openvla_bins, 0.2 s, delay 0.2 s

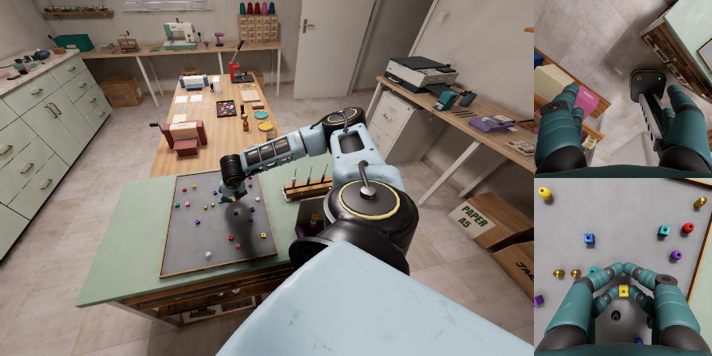R -134 64 736, -17 40 90, 89 -32 31, 0, tips 19 -5 131, 19 8 130, -19 14 131, -19 -13 131. L -470 279 93, 0 70 72, 58 -58 57, 112, tips 19 66 131, 19 -66 131, -19 -66 131, -19 66 131. Base. Head -54 46. Camera 621, 0 -69 -72

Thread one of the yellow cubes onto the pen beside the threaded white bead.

162 107 115 128 132 133 0 128 128 128 128 128 128 128 128 128 128 128 128 128 128 128 128 128 128 255 128 128 128 128 128 128 128 128 128 128 128 128 128 128 128 128 128
